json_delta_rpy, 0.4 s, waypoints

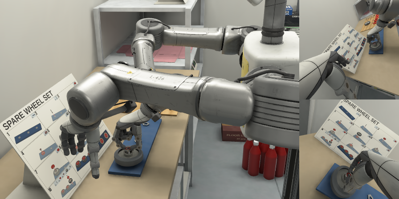R 494 126 67, 6 5 -100, 100 0 6, 5, tips 17 35 122, 19 67 124, 7 47 73, -11 45 65. L 501 443 231, 0 0 -100, -71 70 0, 104, tips 9 10 133, 25 -112 135, 6 -113 135, -11 -113 131. Base. Camera 190 1121 708, 20 -89 -41, -98 -20 -4

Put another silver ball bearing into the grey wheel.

{"right": {"position": {"x": 0.2, "y": 0.1, "z": -9.3}, "rotation": {"roll": 0.0, "pitch": -0.1, "yaw": 0.0}, "grip": 0.00, "thumb": {"thumb_x": 0.0, "thumb_y": 2.9, "thumb_z": -1.2}, "index": {"index_x": -0.4, "index_y": -2.3, "index_z": -0.9}, "middle": {"middle_x": 0.0, "middle_y": 0.0, "middle_z": -0.8}, "ring": {"ring_x": 0.0, "ring_y": -0.3, "ring_z": -0.8}}, "left": {"position": {"x": 0.1, "y": 0.1, "z": -0.1}}}
